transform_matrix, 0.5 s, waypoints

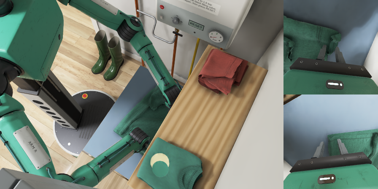R 565 -262 939, 8 -4 -100, -88 46 -9, 46. L 708 -60 936, 24 -15 -96, 79 -55 28, 31. Base. Camera 671 -475 2142, -14 38 -91, 98 21 -6
right matrix: -0.461 -0.884 0.078 0.565 -0.887 0.460 -0.042 -0.262 0.001 -0.088 -0.996 0.939; gripper: 0.046
left matrix: 0.567 0.789 0.238 0.708 0.824 -0.546 -0.154 -0.060 0.009 0.283 -0.959 0.936; gripper: 0.031
base: 0.000 0.000 0.000

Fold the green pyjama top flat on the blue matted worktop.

right matrix: -0.461 -0.887 0.026 0.567 -0.887 0.461 -0.017 -0.261 0.003 -0.031 -1.000 0.916
left matrix: 0.567 0.798 0.202 0.710 0.824 -0.553 -0.127 -0.058 0.010 0.239 -0.971 0.922
